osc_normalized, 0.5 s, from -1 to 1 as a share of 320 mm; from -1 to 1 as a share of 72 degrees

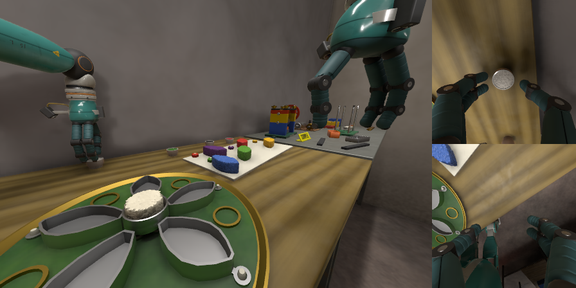R 348 -280 154, 1 0 -100, -14 -99 0, 79, tips 0 -49 146, 12 47 147, -12 48 147. L 670 214 44, 0 0 -100, 99 15 0, 53, tips 0 36 146, 12 -35 146, -12 -35 147. Base. Camera 186 -25 167, 94 -26 -23, -26 -96 0

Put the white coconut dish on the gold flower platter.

[0.000, 0.000, 0.000, 0.000, 0.000, 0.000, -0.27, 0.000, 0.000, 0.000, 0.000, 0.000, 0.000, 0.000, 0.000, 0.000, 0.001, 0.003, -0.050, -0.003, 0.002, 0.004, 0.41, 0.000, -0.024, 0.000, 0.000, 0.023, 0.000, 0.000, 0.024, 0.000, 0.000, 0.000, 0.000]
